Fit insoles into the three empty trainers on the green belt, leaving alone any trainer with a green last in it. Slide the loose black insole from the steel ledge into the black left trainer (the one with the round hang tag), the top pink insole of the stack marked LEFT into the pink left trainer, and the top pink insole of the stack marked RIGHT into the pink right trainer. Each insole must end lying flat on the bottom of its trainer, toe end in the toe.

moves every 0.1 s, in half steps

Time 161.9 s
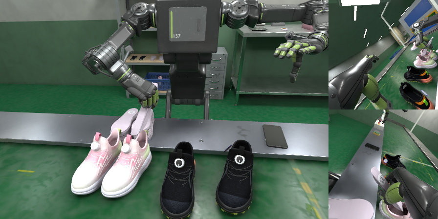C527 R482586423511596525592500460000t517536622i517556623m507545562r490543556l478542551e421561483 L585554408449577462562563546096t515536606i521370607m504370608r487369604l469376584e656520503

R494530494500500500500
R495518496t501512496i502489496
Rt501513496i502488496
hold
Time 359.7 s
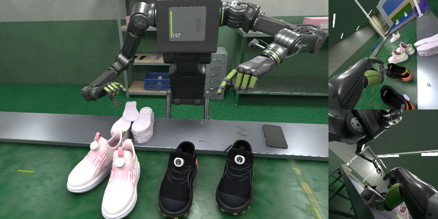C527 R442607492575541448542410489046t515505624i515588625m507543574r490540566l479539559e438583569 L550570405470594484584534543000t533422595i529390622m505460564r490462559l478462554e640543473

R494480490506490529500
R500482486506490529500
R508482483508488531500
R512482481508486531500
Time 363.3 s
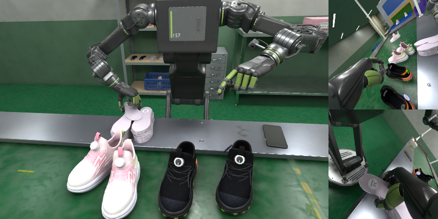C527 R455614474501599490599500510037t515511624i515582625m506543574r490540566l479539560e407568543 L550570405470594484584534543000t533422595i529390622m505460564r490462559l478462554e640543473

Rt500506500i500495500
R499498503t500504500i500495500
Rt500505500i500495500l500500499
Rt501515498i501483497m500500497r500500497l500500497
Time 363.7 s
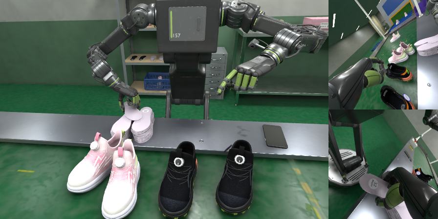C527 R455614474501599490599500510030t515515624i515576625m506543574r490540566l478539559e407568543 L550570405470594484584534543000t533422595i529390622m505460564r490462559l478462554e640543473

Rt502526495i503474493l501500497
Rt502527494i503474493m500500497r500500497
Ri502480495m500500497r500500497l501501497
Rt500513498i501490499m500500497r500500497
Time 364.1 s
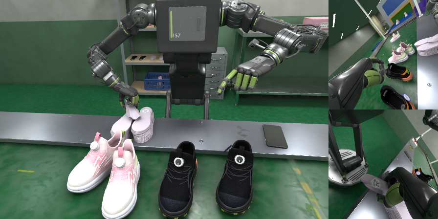C527 R455614474501599490599500510010t517528622i516562623m507543568r490540562l479540556e407568543 L550570405470594484584534543000t533422595i529390622m505460564r490462559l478462554e640543473

Rt499505500i500497501m500500497r500500497
Rt499500501i500502501m500500497r500500497l500500498
Rt498499500i499503500l500500498
Rt499499500i499502500m500501498r500501498
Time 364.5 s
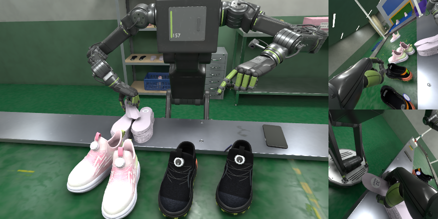C527 R455614474501599490599500510021t515521624i515571625m507543565r491540559l479540553e407568543 L550570405470594484584534543000t533422595i529390622m505460564r490462559l478462554e640543473

R501492502t500499500m500501500l500501500
R501486502i500498500m500500502r499501501l500500501
R501482502t501502500i501498500m500500504r499501503l500500502
R501480502t500504500m500499504r500500503l500499503
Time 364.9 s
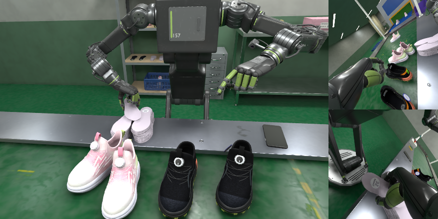C527 R456612474501599490599500510027t515516624i515573625m507544567r490541560l478540554e406567543 L550570405470594484584534543000t533422595i529390622m505460564r490462559l478462554e640543473

R499480503t500509499i501492499m500500503r500500503
R499482503t501517497i502484497m500500501r500500501l501500500
R501484502t502526494i503475493m500501498r500501498l501501498
R500484500t502530492i504473491m500500497
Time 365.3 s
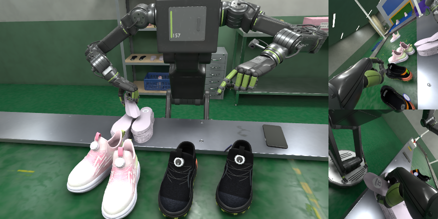C527 R455608474501599490599500510012t516526623i517563623m507544568r490541561l479541555e405565542 L550570405470594484584534543000t533422595i529390622m505460564r490462559l478462554e640543473

R500482500m500500497r500500497l500500498
R501482502t501522493i502482494m500500497r500501497l500500498
R501482502t500518494i501485495
R499478503i501485495m500501499r500501498l500501498
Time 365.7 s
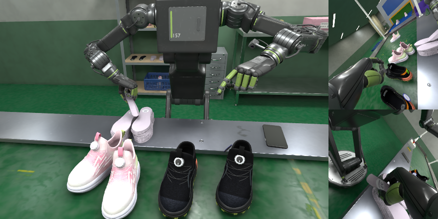C527 R455605474501599490599500510000t518538620i518554621m507545563r490542557l479541552e404564542 L550570405470594484584534543000t533422595i529390622m505460564r490462559l478462554e640543473

R501472497t499515495i501485495r499501498
R501464487t500516494i501485494
R503456479500504500500
R507452474502510499500
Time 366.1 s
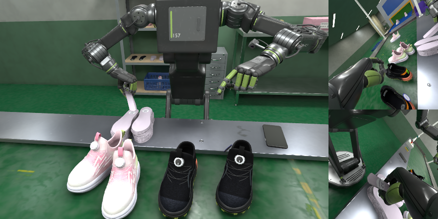C527 R456596471501599490600500508000t518539620i517552622m507546562r490543556l478542551e403563538 L550570405470594484584534543000t533422595i529390622m505460564r490462559l478462554e640543473

R509452473503514501500t499513496i502487495m500499500
R511450472503516501500t499511497i502489496
R509450473504516500500t499510498i502490497
R508450471503516498500t498510497i501492497
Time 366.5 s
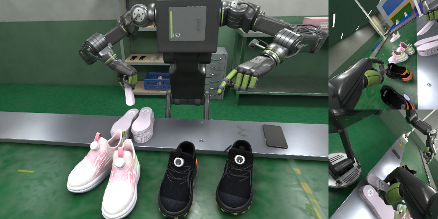C527 R458586464500600493600500496000t517536622i518553623m507546562r489543556l478542551e402562529 L550570405470594484584534543000t533422595i529390622m505460564r490462559l478462554e640543473

R506466480502510499500t498508498i500495499
R503486493500504500500t498506498i500497499
Rt498505499i500497499
R499498503t498505499i500497499
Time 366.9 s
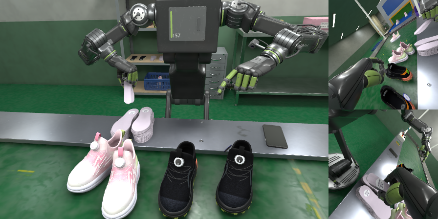C527 R458583462500600493600500493005t516532623i516558624m507545562r489543556l478542551e402562525 L550570405470594484584534543000t533422595i529390622m505460564r490462559l478462554e641543473

hold
R504496483502508499500t500515495i502489496m500500501
R508496460508518497500t501520493i503483494
R510494444511522495500t501521493i503482493
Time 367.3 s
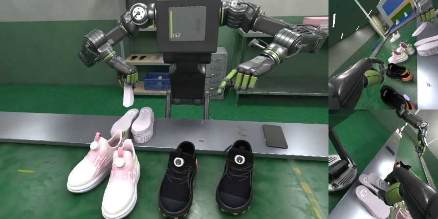C527 R459583458501600496599499487003t516534623i516557624m507545562r489543556l478542551e404563521 L550570405470594484584534543000t533422595i529390622m505460564r490462559l478462554e640543473

R510492441511524495500t501519493i503482492
R511492443511524495500i503483493
R510492444510524496500t500515494
R510496444511526495500i503484493m500500501
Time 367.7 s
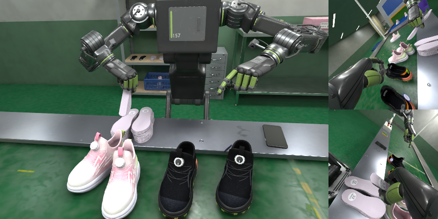C527 R462581444505600506594498467000t517540621i518552623m507546562r489543556l478542551e408566509 L550570405470594484584534543000t533422595i529390622m505460564r490462559l478462554e641543473

R510504444511528495500t500516494i502483492
R510508444513530494500t500514495i502485493
R510508444513530494500t500512496i502487495
R510508444511528495500t500510497i501490496
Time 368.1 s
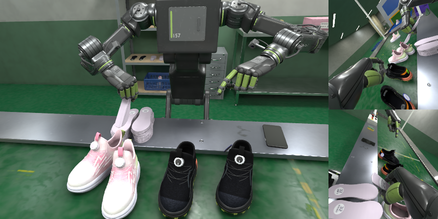C527 R464583431512598515585498447000t517539621i518552623m507546562r489543556l478542551e414567500 L550570405470594484584534543000t533422595i529390622m505460564r490462559l478462554e641543473

R508508445512528497500t499509497i500491496
R505504464510520496500t500508498i500492497
R503500486t500507498i500493498
R500498500498502501500
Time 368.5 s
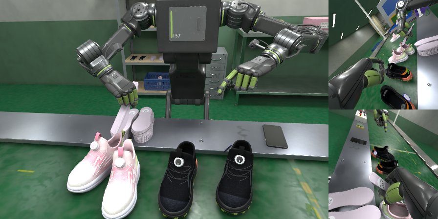C527 R466584425516597519578500437000t517536622i517555624m507546562r489543556l478542551e417567495 L551570405470594484584534543000t533422595i529390622m505460564r490462559l478462554e641543473

Ri501492497
Rt499507498i501493497
R496502500501506502500t499507498
R494506499506512506500t499509497i501492497
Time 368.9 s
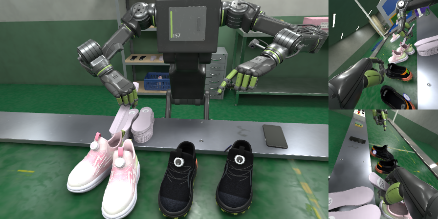C527 R465585425515597519576502435003t517533623i517557624m507546562r489543556l478542551e417567495 L551570405470594484584534543000t533422595i529390622m505460564r490462559l478462554e641543473

R493510500510514508500t500514495i501487495
R492510498510516508500t500519493i502483493
R492510498508512505500t501521492i503481491
R493512497i504482492
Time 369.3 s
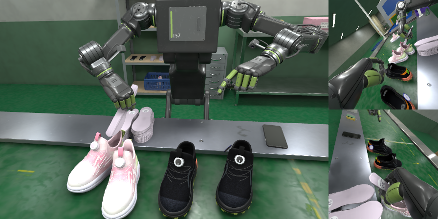C527 R463588424512596525569510428000t517539621i520551622m507546562r489543556l478542551e417567494 L551570405470594484584534543000t533422595i529390622m505460564r490462559l478462554e641543473

R495514496502500499500
R494514494i500486494
R495510496t500514495i502487495
R498502501500500500500t500512496i502488496
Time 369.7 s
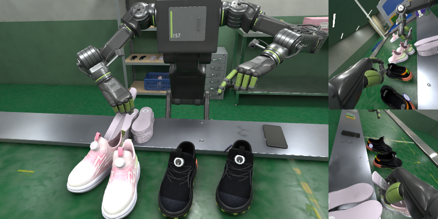C527 R462590423513596525569510428000t517539621i517552623m507546562r489543556l478542551e418567494 L550570405470594484584534543000t533422595i529390622m505460564r490462559l478462554e641543473

R499498503t500511497i501490496
Rt500508498i502492497
Rt499506498i501494498
Rt499505499i500497499
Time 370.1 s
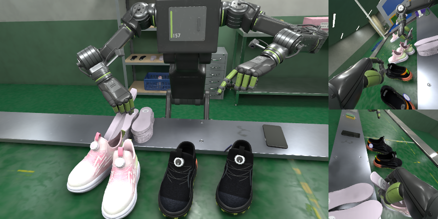C527 R462590423513596525569510428000t517536623i517554624m507546562r489543556l478542551e418567494 L550570405470594484584534543000t533422595i529390622m505460564r490462559l478462554e641543473

Rt499504499i500497499
hold
R499496503t500509497i501493497
Rt500513496i501491497
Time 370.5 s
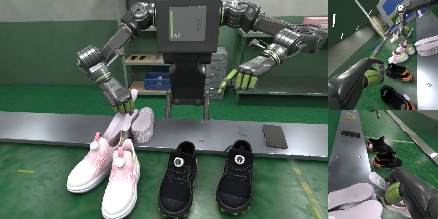C527 R462590423513596525569510428005t516532624i516557624m507546562r489543556l478542551e418567494 L551570405470594484584534543000t533422595i529390622m505460564r490462559l478462554e641543473

Rt501516495i502488496
Rt501521492i503482493
R500500500t502523491i504479491
R496506498501498497500t500519493i503482492
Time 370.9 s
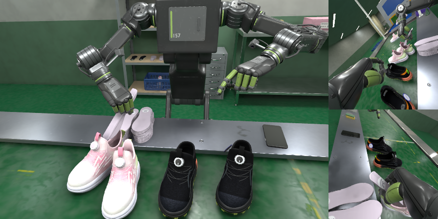C527 R462590422513596525569510429000t518540621i517552623m507546562r489543556l478542551e418567494 L551570405470594484584534543000t533422595i529390622m505460564r490462559l478462554e641543473

R494512494502498496500t500514495i503486494
R493514493502498496500t499512496i502488495
R493516493502498496500t499511496i499490496
R493514493502500496500t499509497i498493497
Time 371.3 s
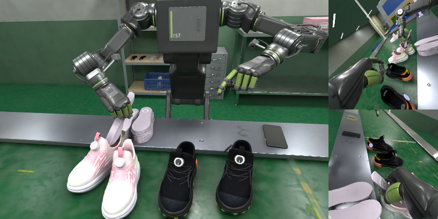C527 R461594421516595528571509430000t517539622i518552623m507546562r489543556l478542551e419568493 L550570405470594484584534543000t533422595i529390622m505460564r490462559l478462554e641543473

R492514491502500496500t499507498i499495498
R488514489504498495500t499505499i500496499
R486514485505498497500t499505499i500495499
R485514484505500497500t500506498i501494498
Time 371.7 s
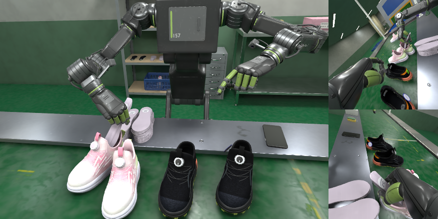C527 R459597418518593531572509431002t516534623i516556625m507546562r489543556l478542551e421567490 L550570405470594484584534543000t533422595i529390622m505460564r490462559l478462554e641543473

R487512487t500507498i501494498
R494506494502500499500t500507498i501495498
Rt500510497i501492497
R499498503t501515495i502487495
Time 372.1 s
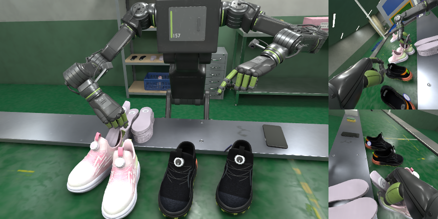C527 R457599416519593533572509431004t516532623i516557624m507546562r489543556l478542551e422567488 L550570405470594484584534543000t533422595i529390622m505460564r490462559l478462554e641543473

Rt501519494i503484494
R498498501t501522492i503481492
R495500496502500499500
R492500491t500516494
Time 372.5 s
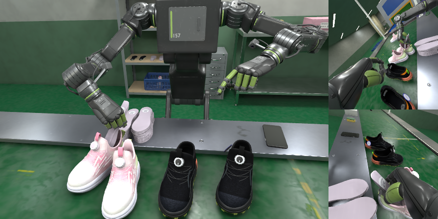C527 R456599415520592533572510431000t517540621i517552622m507546562r489543556l478542551e422566488 L551570405470594484584534543000t533422595i529390622m505460564r490462559l478462554e641543473

R491500489501500497500t499512496i502488495
R490500492502500496500t499510496i502489496
R490500492t499509497i501491497
R493500493502500499500t499507498i501493498
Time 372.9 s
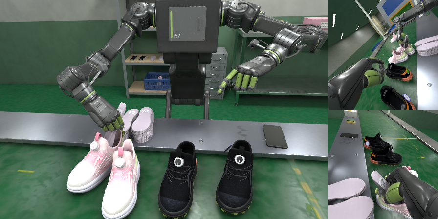C527 R454600413521591535572509431000t517538622i517553623m507546562r489543556l478542551e423565485 L550570405470594484584534543000t533422595i529390622m505460564r490462559l478462554e641543473

R495498496t499506498i501494498
Rt499505498i501495498
Rt499505499i500496499
Rt500507498i501494498
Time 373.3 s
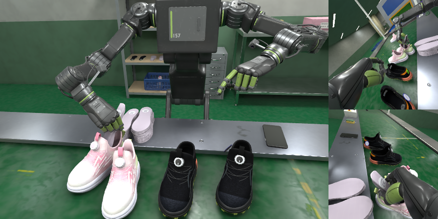C527 R454600412522591535572510431003t516533623i516557624m507546562r489543556l478542551e424564484 L550570405470594484584534543000t533422595i529390622m505460564r490462559l478462554e641543473

Rt501513496i502490496
R497502499497500502500t501513496i502489496
R496504498493500504500t500514496
R496506498494500506500t501517494i502486495
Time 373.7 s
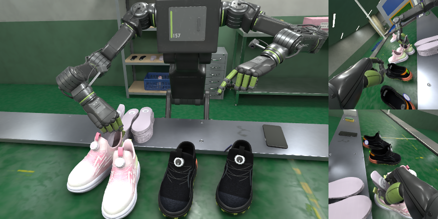C527 R454601411520593532572509431000t516535623i517555624m507546562r489543556l478542551e424565485 L551570405470594484584534543000t533422595i529390622m505460564r490462559l478462554e641543473

R496506498494500506500t501519493i502484493
R496504498493500504500t501517494i502485494
R496504498493500504500t500513496i502488495
R496504498493500504500t500510497i502490497
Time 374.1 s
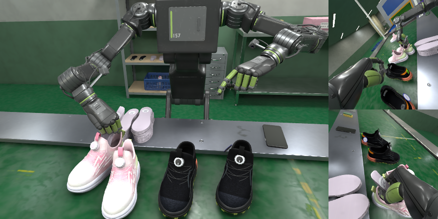C527 R453602410516595528571509430000t517539622i517552623m507546562r489543556l478542551e423565486 L551570405470594484584534543000t533422595i529390622m505460564r490462559l478462554e641543473

R497506499493500504500t499509497i501492497
R498506501494500506500t499507498i501493498
R500506500494500506500t499505498i501495498
R500506500493500504500t499504499i501496499
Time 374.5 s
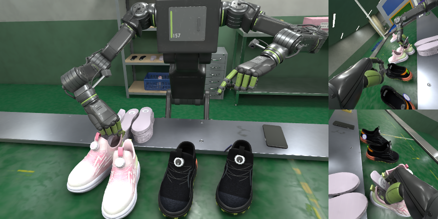C527 R452604409512596524571508430000t516535623i517555624m507546562r489543556l478542551e423566487 L551570405470594484584534543000t533422595i529390622m505460564r490462559l478462554e641543473

R498506501495500503500i500496499
R498506501495500503500t500508498i500494498
R498506501495500503500t501510497i501492497
R499498503500500500500
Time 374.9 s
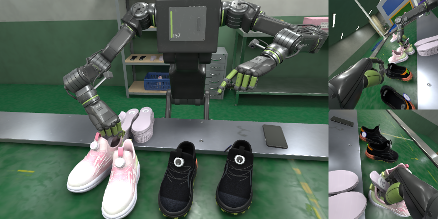C527 R452605409510597521571508430003t516533623i516557624m507546562r489543556l478542551e422567488 L551570405470594484584534543000t533422595i529390622m505460564r490462559l478462554e641543473

R499496503500500500500t501512497i502490497
hold
Ri501491497
hold
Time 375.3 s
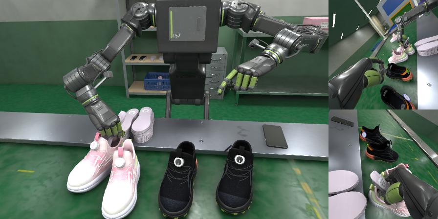C527 R452605409510597521571508430002t516534623i517556624m507546562r489543556l478542551e422567488 L550570405470594484584534543000t533422595i529390622m505460564r490462559l478462554e641543473

hold
hold
R500498504497502502500t500513496i501490497
R500500504491502508500
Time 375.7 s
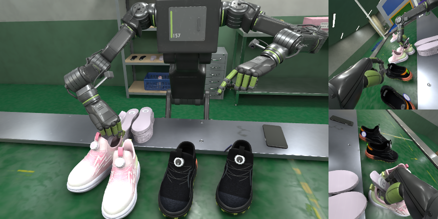C527 R452605409509598519570507429001t516535623i516556624m507546562r489543556l478542551e422567489 L550570405470594484584534543000t533422595i529390622m505460564r490462559l478462554e641543473

R500502504488500510500
R502504503489500509500i502490496
R501508502491500508500t500510497
R500508500490500506500i501492497
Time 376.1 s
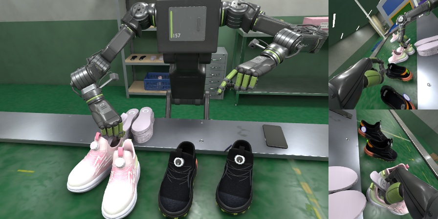C527 R452607409502599511570507428000t516535623i517555624m507546562r489543556l478542551e421569492 L551570405470594484584534543000t533422595i529390622m505460564r490462559l478462554e641543473

R498508501492500505500
R497508499t501512496i501491497
R497508499498500501500t501513496i502489496
R497506499498500501500
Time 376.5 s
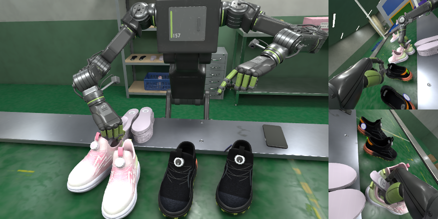C527 R451609408500600508569506428000t517536623i517555624m507546562r489543556l478542551e421570494 L550570405470594484584534543000t533422595i529390622m505460564r490462559l478462554e641543473

R497504499t500512496
hold
hold
hold
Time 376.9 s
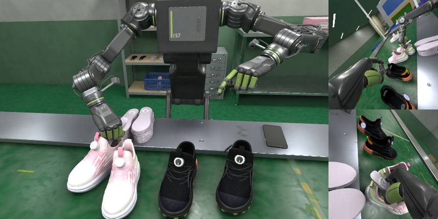C527 R451610408499600508569506428000t517537622i517555624m507546562r489543556l478542551e421570494 L550570405470594484584534543000t533422595i529390622m505460564r490462559l478462554e641543473

R500498500
R498496497502500499500
R495494496t500510497i501491497
R495494496502500499500
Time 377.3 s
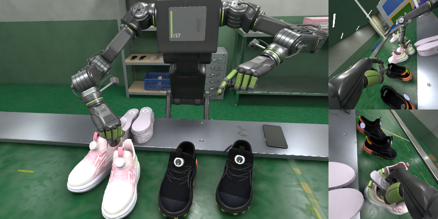C527 R450609407500600508569506428000t517537622i517555624m507546562r489543556l478542551e421569493 L551570405470594484584534543000t533422595i529390622m505460564r490462559l478462554e641543473

R495494496503500498500
R495494496
R495496496503500498500t499509497i501492497
R495496496
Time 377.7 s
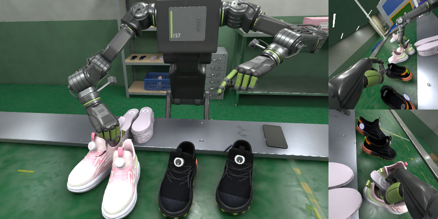C527 R449608406501599511569507428000t517536623i516555624m507546562r489543556l478542551e422568491 L551570405470594484584534543000t533422595i529390622m505460564r490462559l478462554e641543473

R495496496502500496500t499508497
R494498494t500510497
R494498494502500499500t500513496i502490497
R495498496503500498500t500515495i502488496
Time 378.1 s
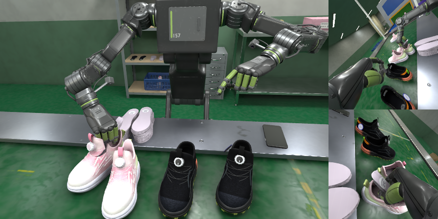C527 R448608405503599512570506428000t517536623i517555624m507546562r489543556l478542551e422568489 L550570405470594484584534543000t533422595i529390622m505460564r490462559l478462554e641543473

R496498498t500515495
Rt500513496
Rt500511496i501491496
Rt500509497i501492497
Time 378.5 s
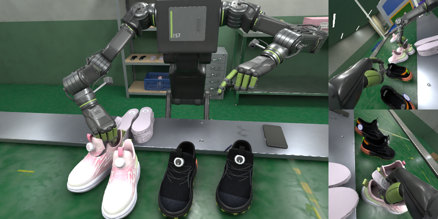C527 R448608404504599513570506429000t517538622i517553623m507546562r489543556l478542551e423567488 L550570405470594484584534543000t533422595i529390622m505460564r490462559l478462554e641543473

Rt500508498i501494498
R497498499t500507498i501495499
R495496496503500498500
R494494494i501494498
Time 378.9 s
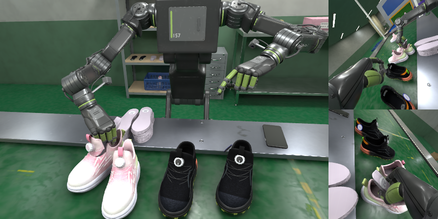C527 R448608404504599514570507429000t517535623i517555624m507546562r489543556l478542551e423567487 L551570405470594484584534543000t533422595i529390622m505460564r490462559l478462554e641543473

R494494494503500498500t499508498
R495496496505500497500t499507498i500495498
R495496496505500497500
R495496496t500509497i501493498
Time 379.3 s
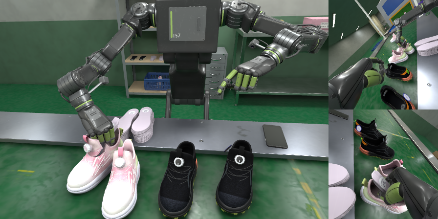C527 R446607402506598517570507429003t516533623i516557624m507546563r489543556l478542551e424565484 L551570405470594484584534543000t533422595i529390622m505460564r490462559l478462554e641543473

R497496499502500499500t500512496i501490497
Rt501515495i502487495
Rt500516495i502487495
hold
